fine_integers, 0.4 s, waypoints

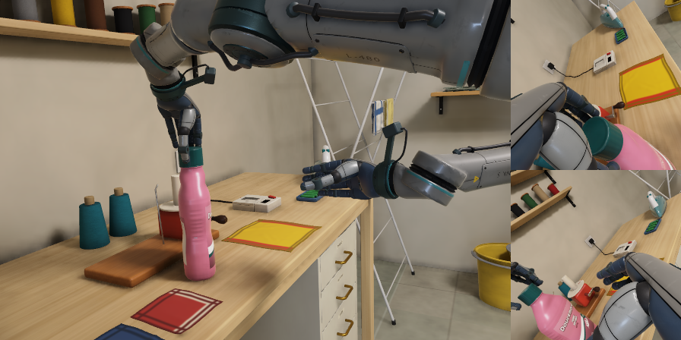R 555 164 207, 52 84 -17, 85 -52 0, 93, tips 15 -10 122, 21 103 119, 4 105 123, -13 106 120, -29 101 99. L 725 335 257, 1 1 -100, -86 51 0, 65, tips 15 -7 122, 21 -87 123, 4 -87 123, -13 -86 119, -27 -87 105. Camera -103 566 369, 90 -40 -18, -42 -91 -6
55509,16438,20669,-17583,-9778,-14823,9310,1500,-1024,12198,2107,10308,11916,380,10523,12302,-1286,10550,11953,-2875,10100,9875,72498,33526,25652,-15439,27247,33,6461,1549,-727,12197,2084,-8668,12298,375,-8707,12302,-1263,-8560,11934,-2745,-8698,10494

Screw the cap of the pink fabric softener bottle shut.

55498,16438,20690,-17581,-9778,-14825,9310,1436,-1106,12205,2088,10282,11934,383,10518,12306,-1279,10545,11956,-2879,10120,9875,72084,33540,28500,-16325,26726,33,7433,1548,-273,12174,2115,-9215,12187,375,-9211,12263,-1260,-9277,11933,-2748,-9273,10262
